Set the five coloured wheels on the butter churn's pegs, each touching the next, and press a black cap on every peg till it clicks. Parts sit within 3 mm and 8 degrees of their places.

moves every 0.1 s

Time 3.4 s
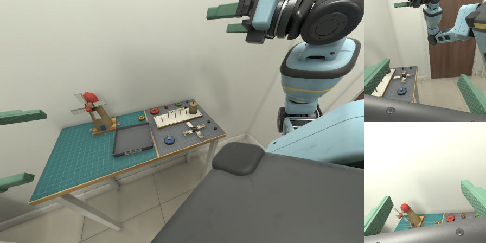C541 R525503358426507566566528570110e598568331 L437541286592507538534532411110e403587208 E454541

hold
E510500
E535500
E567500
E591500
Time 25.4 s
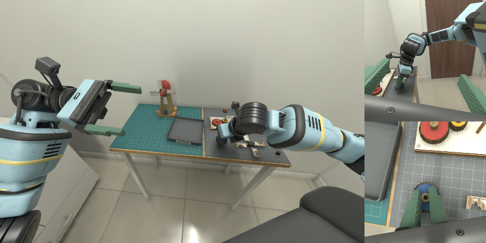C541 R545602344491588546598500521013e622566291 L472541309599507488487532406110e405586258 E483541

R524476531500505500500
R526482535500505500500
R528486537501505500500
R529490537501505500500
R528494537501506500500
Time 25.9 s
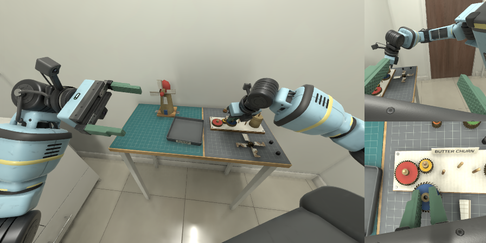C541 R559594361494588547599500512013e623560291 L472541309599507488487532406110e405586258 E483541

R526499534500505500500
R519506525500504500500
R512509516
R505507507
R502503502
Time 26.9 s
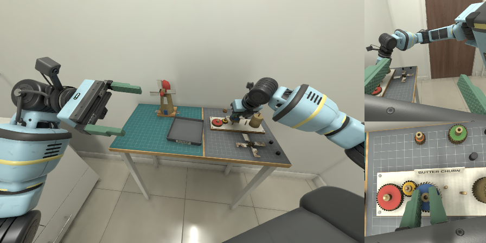C541 R567598373497588547600500507013e622561292 L472541309599507488487532406110e405586258 E483541

R500508500
R500510500
R500513500
R500514500
R500512500
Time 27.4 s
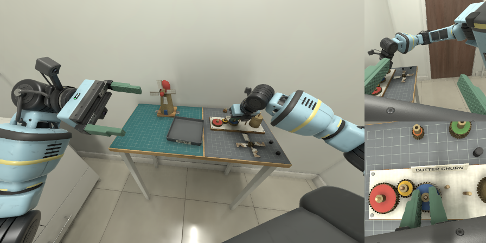C541 R568605373497588547600500507013e622563291 L472541309599507488487532406110e405586258 E483541

R500509500
R500507500
hold
hold
R500501500500500500510
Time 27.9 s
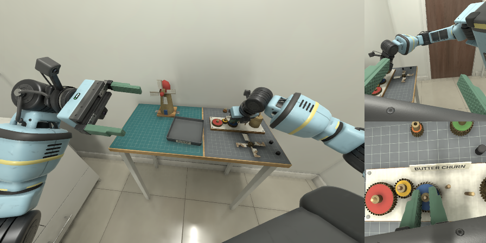C541 R568607373497588547600500507013e622564291 L472541309599507488487532406110e405586258 E483541

R500501500500500500507
hold
hold
R500498500
R500489500
R500480503500501500500
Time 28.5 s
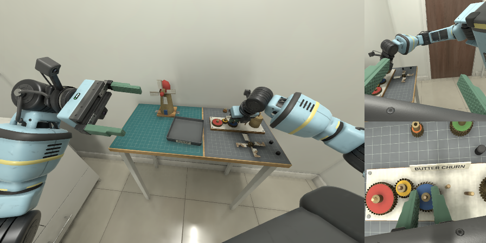C541 R568606373497588547600500507020e622564291 L472541309599507488487532406110e405586258 E483541

R500478518501504500500
R499482534502506500505
R499489545503507500500
R499496549503507500506
R499503548503507500500
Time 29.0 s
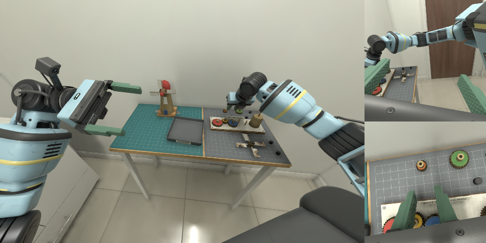C541 R567597391502587550600500496030e610564301 L472541309599507488487532406110e405586258 E483541

R499508544503506499500
R500512533503505499500
R500512520
R501509509501501500500
hold
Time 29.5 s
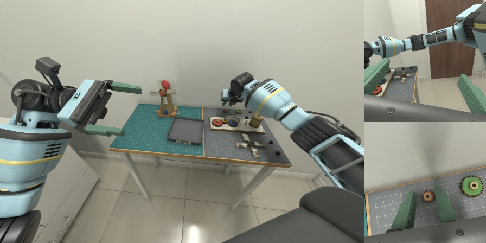C541 R567602406506585552599500489030e597564308 L472541309599507488487532406110e405586258 E483541

hold
R500500500
R500501500
R500507500
R500513500500500500494
R500515501
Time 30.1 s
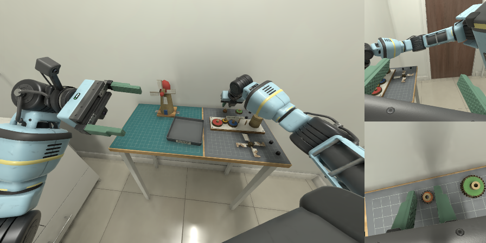C541 R567604406506585553599500489029e597566308 L472541309599507488487532406110e405586258 E483541

R500513501500500500496
R500510500
R500507500
R500504500
hold
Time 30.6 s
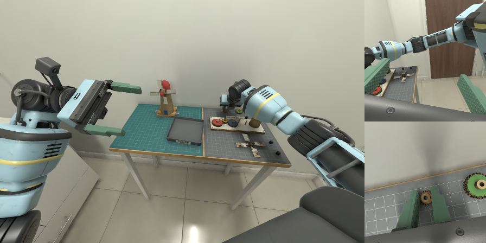C541 R567610407506585553599500489020e596567307 L472541309599507488487532406110e405586258 E483541

hold
R500500500500500500490
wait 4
R500500500500500500497
R500500500500500500497
R500500500500500500506
hold
hold
hold
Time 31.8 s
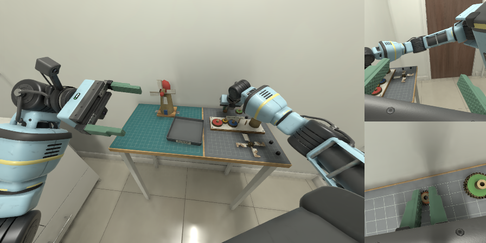C541 R567610407506585553599500489013e596567307 L472541309599507488487532406110e405586258 E483541

R500490498
R501480495e509490498
R505473484
R510472471
R513476461
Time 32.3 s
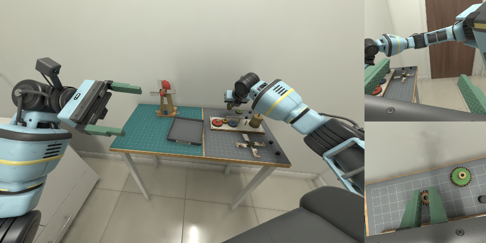C541 R570598398506584553599500489013e605564304 L472541309599507488487532406110e405587257 E483541

R514481457
R514487456
R513493458
R510502468
R506510481
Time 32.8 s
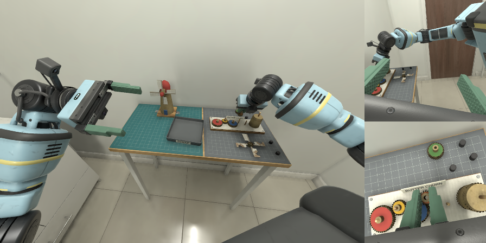C541 R576595377506585553599500489013e623561292 L472541309599507488487532406110e405587258 E483541

R503509492
hold
hold
hold
R499503500
R499507500
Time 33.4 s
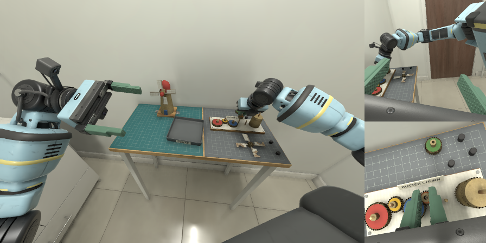C541 R577597376506585553599500489013e624561290 L472541309599507488487532406110e405587258 E483541

R500509500
R500508500
R500511500
R500514500
R500514500
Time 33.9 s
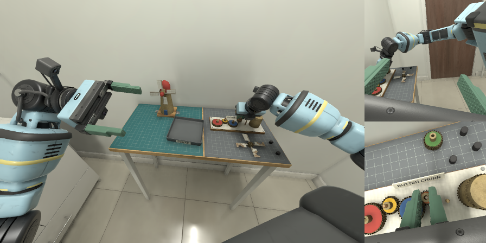C541 R577603376506585553599500489013e624563289 L472541309599507488487532406110e405587257 E483541

R500512500
R500510500
R500506500
R500503500
hold
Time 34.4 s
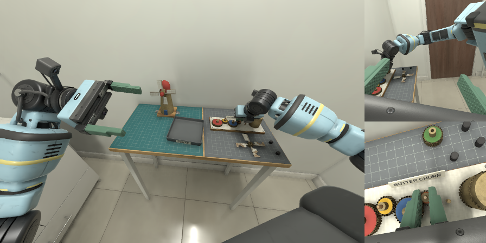C541 R577607376506585553599500489013e624564289 L472541309599507488487532406110e405587258 E483541

hold
R500500500500500500500
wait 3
R500500501500500500510
R500500500500500500507
R500500500
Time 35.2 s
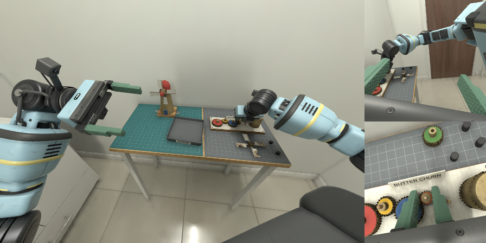C541 R577607376506585553599500489019e624564289 L472541309599507488487532406110e405587257 E483541

hold
R500497500
R500489500
R502481506
R508479519
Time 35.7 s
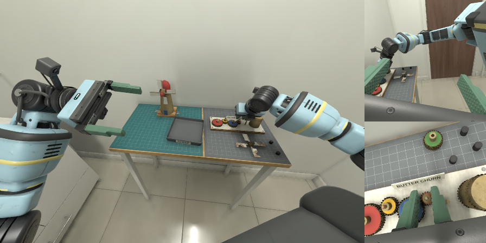C541 R577603376506585553599500489020e624563289 L472541309599507488487532406110e405587257 E483541

R513483532501500500506
R516491540
R517498542502500500507
R517503542
R515508536502500499500
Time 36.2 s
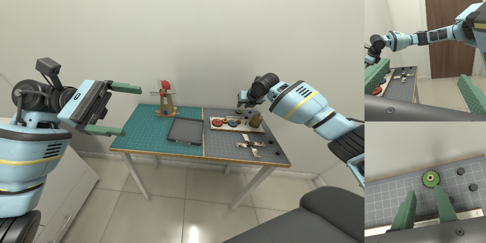C541 R585598397506584554599500489030e615563298 L472541309599507488487532406110e405587258 E483541

R510512525
R506511514
R503506506
hold
hold
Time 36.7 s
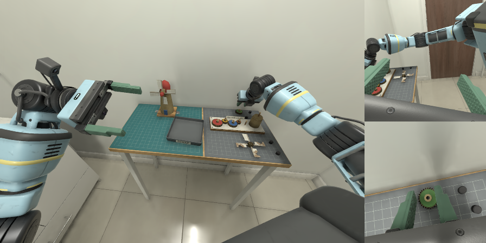C541 R588602405506583555599500489030e609564301 L472541309599507488487532406110e405587258 E483541

R500507500
R500514500500500500494
R500517500
R500514500500500500496
R500510500
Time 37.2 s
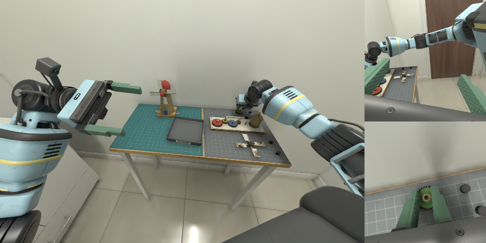C541 R588607405506583555599500489020e609566301 L472541309599507488487532406110e405587257 E483541

R500507500
R500504500
hold
hold
R500500500500500500490
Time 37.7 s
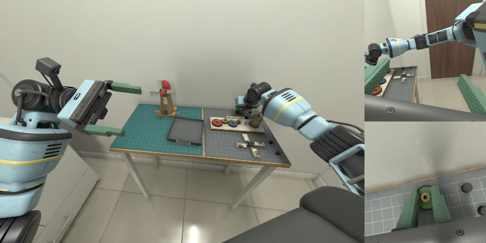C541 R589610405506583555599500489020e609567301 L472541309599507488487532406110e405587258 E483541

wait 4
R500500500500500500496
hold
hold
R500490499500502500500
R500479497500505500500
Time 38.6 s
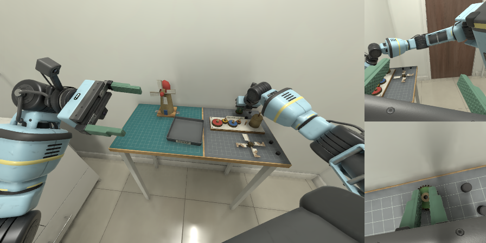C541 R589609405507583555599500488013e609566301 L472541309599507488487532406110e405587257 E483541

R499472491500511500500
R499472484500516500500
R499473480500518500500
R499475476500518500500
R498480474500518500500
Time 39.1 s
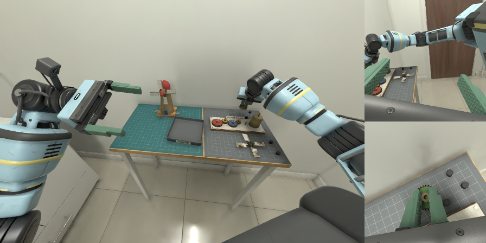C541 R588595397520583553593500464013e612563300 L472541309599507488487532406110e405587258 E483541

R498482473499519500500
R497486473499519500500
R496489473499519500500
R496495474499519500500
R497500474500519500500e498501501
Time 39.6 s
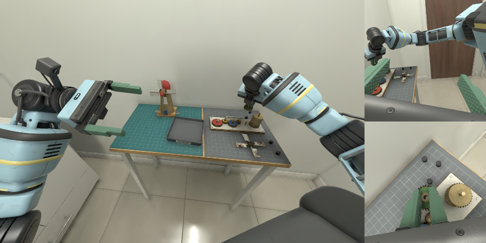C541 R586587381539583541573500431013e612562300 L472541309599507488487532406110e405587258 E483541

R497508475500518500500e498502501
R498515479499516500500
R498522486499510500500
R499523493
R500515498
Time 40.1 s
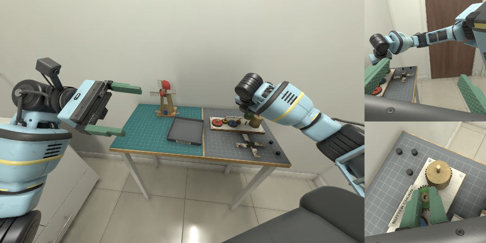C541 R585595372547582531555500417013e612565299 L472541309599507488487532406110e405587257 E483541

hold
R500500500
hold
R500500500
R500503500
R500507501
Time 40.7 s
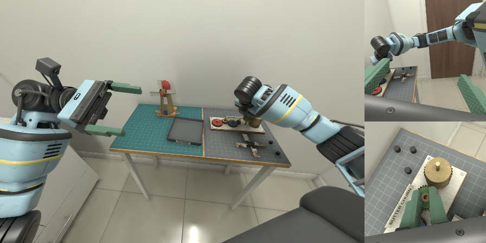C541 R585597372547583531555500417013e612566299 L472541309599507488487532406110e405587258 E483541

R500508501
R499508500
R499511500
R499515500
R500515500
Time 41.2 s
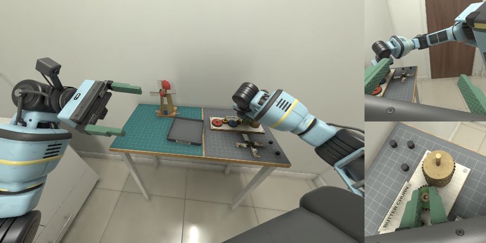C541 R585603372547583531555500417013e612568299 L472541309599507488487532406110e405587258 E483541

R500512500
R500509501
R500506501
hold
hold
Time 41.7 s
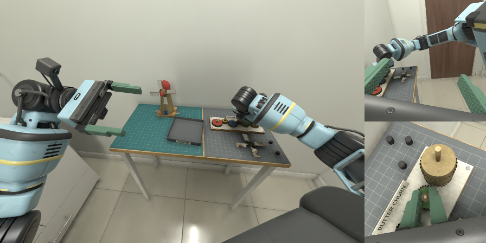C541 R585606372547583531555500417013e612569298 L472541309599507488487532406110e405587258 E483541

R499502500500500501510
R499502501500500501507
R500500501500500500500
hold
R500498500
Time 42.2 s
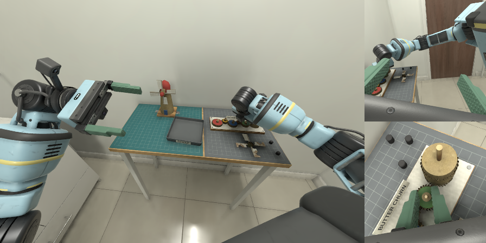C541 R585607372547583531555500417020e611570298 L472541309599507488487532406110e405587257 E483541

R500488500
R500476500500499500500
R501468501498496501500
R501468503496492502500
R503478507494488503500
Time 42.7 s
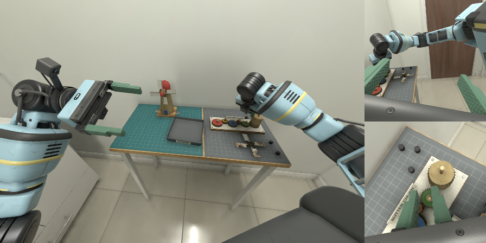C541 R585593373542585532562498422020e612565299 L472541309599507488487532406110e405587258 E483541

R505490511493484504500
R506497513493483505500
R507501514493483505503
R507504515493483505500
R507506515493484504500
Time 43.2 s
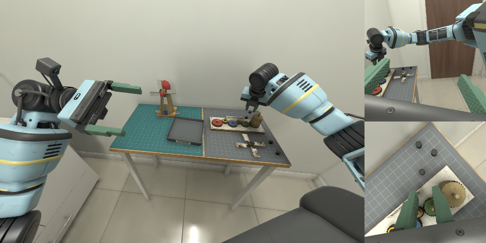C541 R589593380524592530584495446023e614561299 L472541309599507488487532406110e405587258 E483541

R507508514493484504503
R507510514493483505505
R507511514493483505500
R507512513493483504500
R506514512493483504500
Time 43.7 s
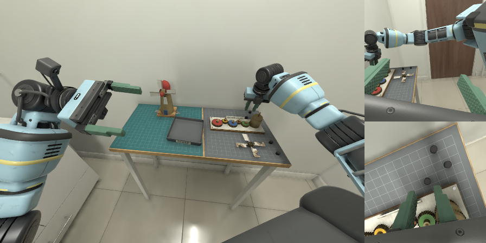C541 R593599388508597521597497475028e609560302 L472541309599507488487532406110e405587257 E483541

R505516511493485504500
R504517508496489503500
R503517505498494501500
R502511503
hold
